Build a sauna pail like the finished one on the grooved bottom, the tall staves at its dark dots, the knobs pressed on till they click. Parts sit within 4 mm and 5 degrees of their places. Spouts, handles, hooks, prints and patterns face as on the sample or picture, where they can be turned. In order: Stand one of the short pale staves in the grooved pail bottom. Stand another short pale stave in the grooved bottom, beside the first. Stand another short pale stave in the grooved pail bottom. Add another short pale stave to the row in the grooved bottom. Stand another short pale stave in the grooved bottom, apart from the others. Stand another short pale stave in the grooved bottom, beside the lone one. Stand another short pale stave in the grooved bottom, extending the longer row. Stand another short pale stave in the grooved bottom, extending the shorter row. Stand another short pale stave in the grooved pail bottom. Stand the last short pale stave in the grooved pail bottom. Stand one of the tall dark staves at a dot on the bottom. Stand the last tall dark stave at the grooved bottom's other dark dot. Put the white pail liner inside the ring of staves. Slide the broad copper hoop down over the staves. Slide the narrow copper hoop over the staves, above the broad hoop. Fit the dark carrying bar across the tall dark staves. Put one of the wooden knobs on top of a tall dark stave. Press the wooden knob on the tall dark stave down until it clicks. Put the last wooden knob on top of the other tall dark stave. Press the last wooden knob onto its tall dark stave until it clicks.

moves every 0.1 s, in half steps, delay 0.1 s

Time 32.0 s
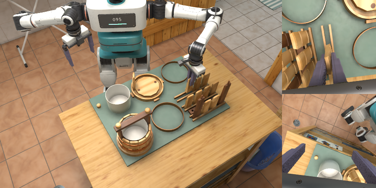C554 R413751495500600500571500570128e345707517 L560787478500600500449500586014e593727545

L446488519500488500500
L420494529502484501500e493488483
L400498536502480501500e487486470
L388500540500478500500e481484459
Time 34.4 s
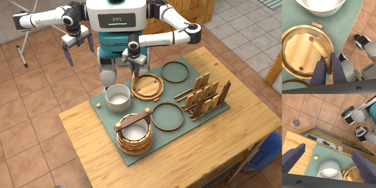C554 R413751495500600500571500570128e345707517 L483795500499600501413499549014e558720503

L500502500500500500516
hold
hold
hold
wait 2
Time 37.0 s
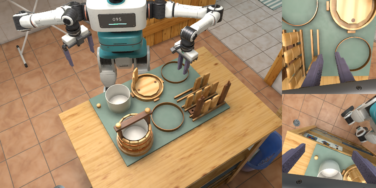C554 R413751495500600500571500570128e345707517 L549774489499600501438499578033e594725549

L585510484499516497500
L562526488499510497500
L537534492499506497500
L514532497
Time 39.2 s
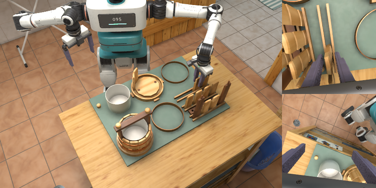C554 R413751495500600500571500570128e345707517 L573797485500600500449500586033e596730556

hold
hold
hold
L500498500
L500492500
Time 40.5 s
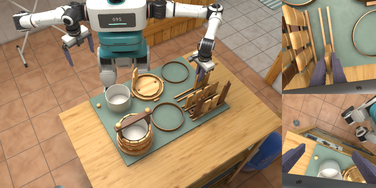C554 R413751495500600500571500570128e345707517 L573789485500600500449500586014e596729556

hold
L497488501
L490480503
L470482506
L448488513
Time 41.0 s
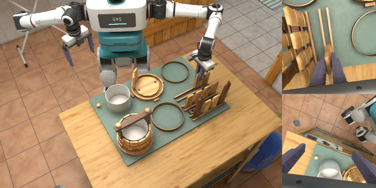C554 R413751495500600500571500570128e345707517 L572787485500600500449500586014e596729556

L422492523e496490488
L400498530e494488481
L389500532e491486467
L386500533e488492455
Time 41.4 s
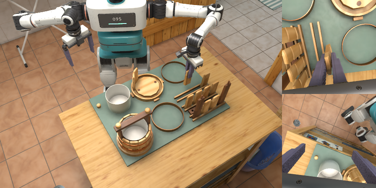C554 R413751495500600500571500570128e345707517 L556785490500600500449501586014e595727553

L386500533e480490442
L386502533e473482433
L384500533
L384498533501502503500
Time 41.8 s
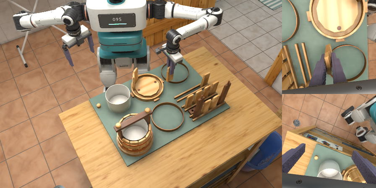C554 R413751495500600500571500570128e345707517 L534785496501600500449501586014e591724540

L384500533
L387500532
L400500530
L417502523
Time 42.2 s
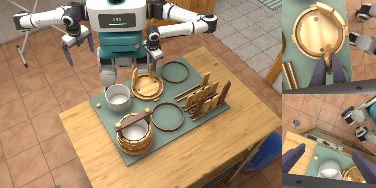C554 R413751495500600500571500570128e345707517 L505785504501600500450500587014e578720520

L443506516e453488460
L468512507
L480520497
L486526493
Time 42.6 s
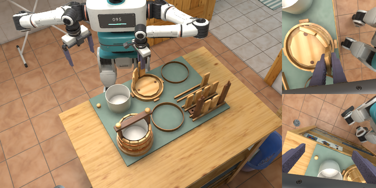C554 R413751495500600500571500570128e345707517 L493786508500600500450500587014e567717510

L491528495
L498526499500500500500
L502524501
L500520500
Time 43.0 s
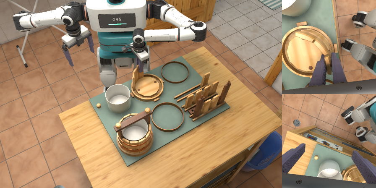C554 R413751495500600500571500570128e345707517 L490792507500600501450499587014e565721507

L500512500
hold
hold
L500500500500500500516
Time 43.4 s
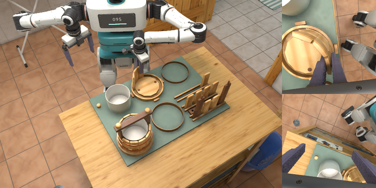C554 R413751495500600500571500570128e345707517 L490795507500600500450500587014e565722507

hold
hold
hold
hold
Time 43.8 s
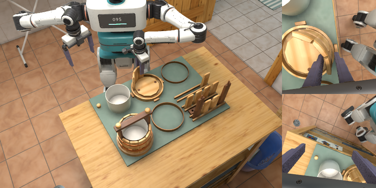C554 R413751495500600500571500570128e345707517 L490795507500600500450500587030e565722507

hold
L500494500
L500484500
L500464500
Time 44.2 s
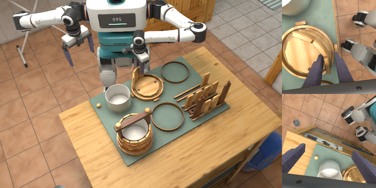C554 R413751495500600500571500570128e345707517 L490795507500600500450500587030e565722507

L500442500
L504438499
L514448497
L534466493500500500503
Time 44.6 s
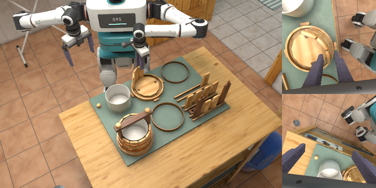C554 R413751495500600500571500570128e345707517 L490784507500600500450500587030e566717509

L561486490e553502547
L585498488e571512568
L603500484e576520585
L612500483
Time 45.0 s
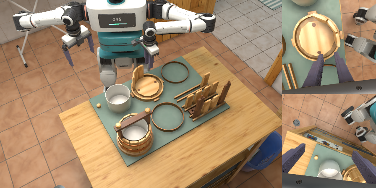C554 R413751495500600500571500570128e345707517 L503779505499600500450500587030e577717519

L615500482
L615500482
L615500482
L615502482
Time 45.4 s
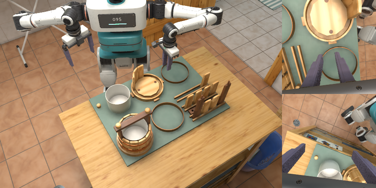C554 R413751495500600500571500570128e345707517 L531779501499600500450499587033e592723541

L616502480
L616500480
L614498479499498497500
L613500481
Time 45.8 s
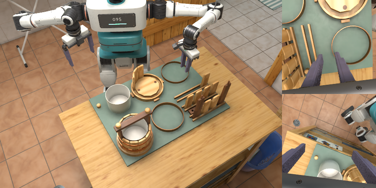C554 R413751495500600500571500570128e345707517 L557779497499600500450499586033e596728558

L611502480
L600500483
L579500486
L555506490
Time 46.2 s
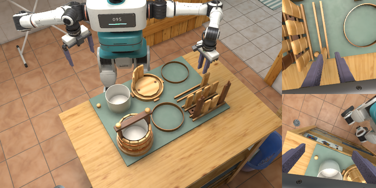C554 R413751495500600500571500570128e345707517 L580780493499600500449499586033e597730565

L530514494
L510514495
L503508497
hold
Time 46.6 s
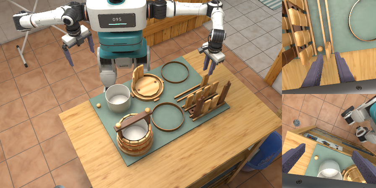C554 R413751495500600500571500570128e345707517 L586782492499600500449500586033e597730565

hold
hold
L498508499
L498518499
L498534499
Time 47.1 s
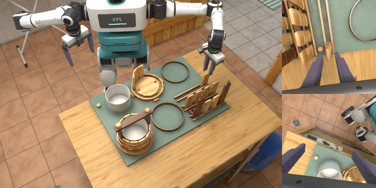C554 R413751495500600500571500570128e345707517 L586783492500600500449500586033e597730565

L498546499
L500550500
L500544500
L500532500
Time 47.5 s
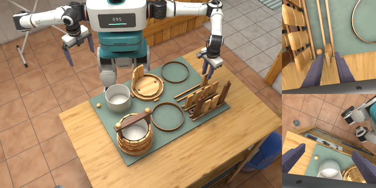C554 R413751495500600500571500570128e345707517 L586792492500600500449500586033e597731566

L500520500
L500510500
hold
hold
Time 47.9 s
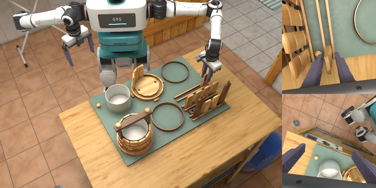C554 R413751495500600500571500570128e345707517 L586797492500600500449500586033e597731567

L500500500500500500467
hold
hold
hold
hold
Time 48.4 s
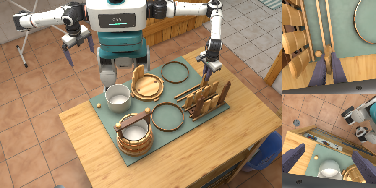C554 R413751495500600500571500570128e345707517 L586797492500600500449500586014e597731567

hold
L500498500
L500492500
L500484500
L500474500
L500466500
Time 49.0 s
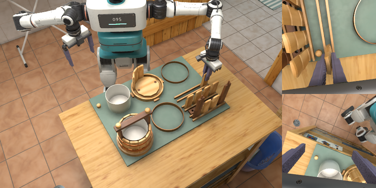C554 R413751495500600500571500570128e345707517 L586795492500600500449500586014e597731567

L500470500
L500480500
hold
L501498498
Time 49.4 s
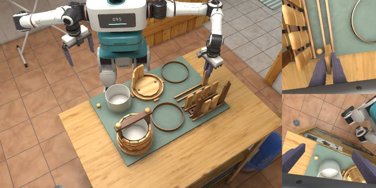C554 R413751495500600500571500570128e345707517 L586789492500600500449500586014e597730566

hold
hold
L496488501
L490478503500502500500
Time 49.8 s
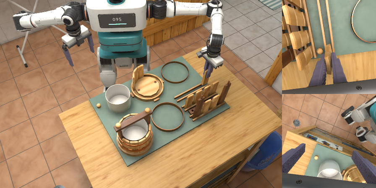C554 R413751495500600500571500570128e345707517 L586789492500600500449500586014e597730566

L470480506500506500500
L447488511500510500500
L419496518502514501500
L398500523502518501500
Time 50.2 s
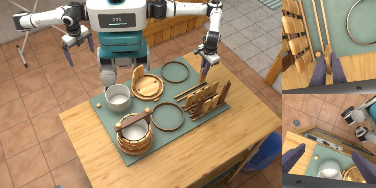C554 R413751495500600500571500570128e345707517 L581785493500600499452501588014e597730566

L387500525502520501500
L382500526502522501500
L382500526501522503500
L382500526501520503500
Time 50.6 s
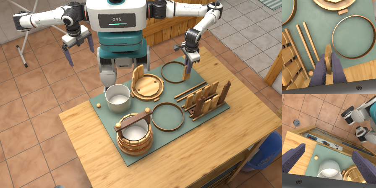C554 R413751495500600500571500570128e345707517 L555785499501600500467500594014e597730559

L380500525501520503500e479488422
L380500525501522503500e472486411
L380500525501522503500e459484400
L385500525501520503500
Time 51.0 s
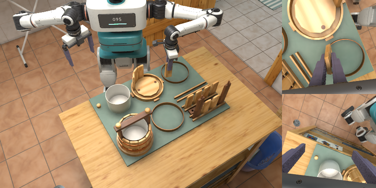C554 R413751495500600500571500570128e345707517 L532785503501600500481500598014e592728542

L399500521499518502500
L415502518501516503500
L440506513501510503500
L464512506499506502500
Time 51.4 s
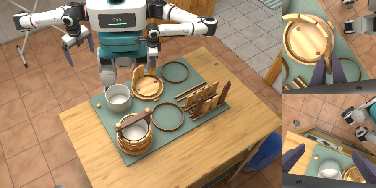C554 R413751495500600500571500570128e345707517 L508785509501600500496500600014e580725521

L478520503
L483524500500500500500
L492526499
L498528499
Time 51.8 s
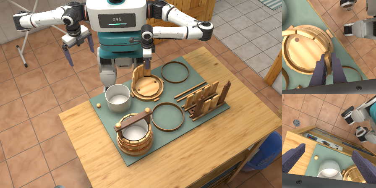C554 R413751495500600500571500570128e345707517 L500789510500600501500499600014e575727515

L500524500
L500520500
L500512500
hold
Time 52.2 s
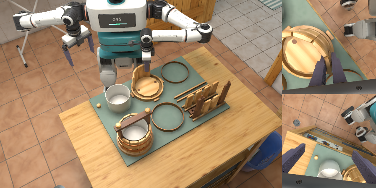C554 R413751495500600500571500570128e345707517 L500795510500600501500499600014e574730515

hold
L500502500500500500516
hold
hold
hold
